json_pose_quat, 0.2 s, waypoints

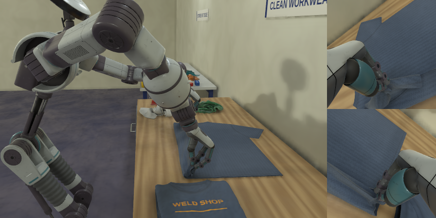R 655 -284 859, -23 1 -97, 97 0 -23, 0, tips 19 49 153, 31 57 153, 6 60 154. L 692 185 925, -22 1 -98, -98 0 22, 0, tips 19 -50 153, 33 -54 152, 6 -63 154. Base. Camera 450 -1342 1417, 6 96 -29, 100 -7 0
{"right": {"position": [0.655, -0.284, 0.859], "rotation": [0.085, -0.704, -0.701, 0.079], "gripper": 0.000, "thumb": [0.019, 0.049, 0.153], "index": [0.031, 0.057, 0.153], "middle": [0.006, 0.060, 0.154]}, "left": {"position": [0.692, 0.185, 0.925], "rotation": [0.076, 0.704, -0.702, -0.080], "gripper": 0.000, "thumb": [0.019, -0.050, 0.153], "index": [0.033, -0.054, 0.152], "middle": [0.006, -0.063, 0.154]}, "base": [0.000, 0.000, 0.000]}

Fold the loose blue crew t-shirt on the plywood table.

{"right": {"position": [0.678, -0.284, 0.847], "rotation": [0.112, -0.700, -0.697, 0.106], "thumb": [0.024, 0.073, 0.143], "index": [0.029, 0.044, 0.147], "middle": [0.007, 0.053, 0.150]}, "left": {"position": [0.755, 0.186, 0.881], "rotation": [0.104, 0.701, -0.697, -0.110], "thumb": [0.025, -0.075, 0.142], "index": [0.029, -0.045, 0.147], "middle": [0.007, -0.054, 0.150]}}
